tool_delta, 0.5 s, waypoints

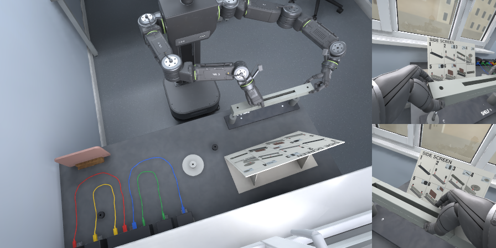R 293 948 492, 41 90 11, 29 -2 -96, 22, tips 13 16 104, 12 63 105, 5 38 53, -8 36 47, -18 35 43. L 531 951 558, -75 62 -23, -28 1 96, 23, tips 13 -14 104, 12 -60 105, 5 -37 53, -8 -36 47, -18 -35 43. Base. Camera 1135, -6 92 38, 100 6 0

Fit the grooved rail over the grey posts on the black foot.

R498491502501500501485t502522494i503479495m500500500r500499500l500500500 L497510504500500500485t503477495i504520494m500501502r500500500l500500500 B500500500
